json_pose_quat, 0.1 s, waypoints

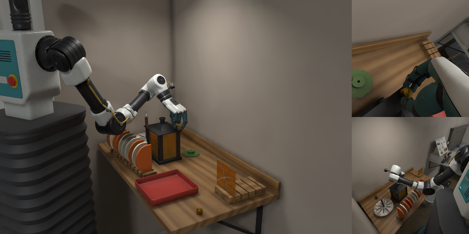R 462 -374 170, 0 1 -100, -5 -100 -1, 14, tips 15 31 124, 24 61 125, 6 60 125, -10 42 56, -22 41 51. Base. Camera -804 -1035 666, 84 45 -30, 47 -88 -1
{"arm": {"position": [0.462, -0.374, 0.170], "rotation": [0.006, -1.000, 0.027, -0.001], "gripper": 0.014, "thumb": [0.015, 0.031, 0.124], "index": [0.024, 0.061, 0.125], "middle": [0.006, 0.060, 0.125], "ring": [-0.010, 0.042, 0.056], "little": [-0.022, 0.041, 0.051]}, "base": [0.000, 0.000, 0.000]}

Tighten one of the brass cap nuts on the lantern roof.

{"arm": {"position": [0.462, -0.374, 0.172], "rotation": [0.000, -0.992, 0.128, 0.001], "gripper": 0.000, "thumb": [0.016, 0.041, 0.121], "index": [0.023, 0.056, 0.124], "middle": [0.006, 0.056, 0.123], "ring": [-0.010, 0.041, 0.057], "little": [-0.021, 0.040, 0.051]}, "base": [0.001, 0.000, -0.001]}
